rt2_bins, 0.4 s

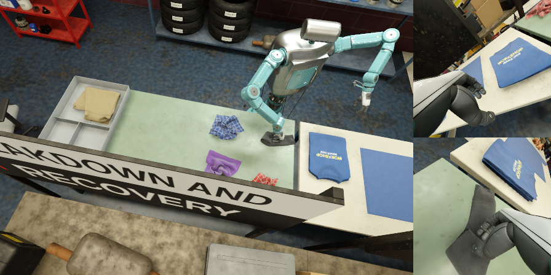R 425 -302 27, -26 -29 -92, 62 68 -39, 21, tips 15 29 125, 21 65 125, 4 65 125. L 462 279 223, 0 0 -100, -98 19 0, 44, tips 15 -18 124, 21 -76 125, 4 -76 126. Base. Camera 1024 -1097 1585, -42 19 -89, 32 95 5

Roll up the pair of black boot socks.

0 131 131 130 164 96 125 176 128 124 128 128 131 128 128 131 128 128 128 128 128 128 128 139 128 128 128 128 128 128 128 128 128 128 128 128
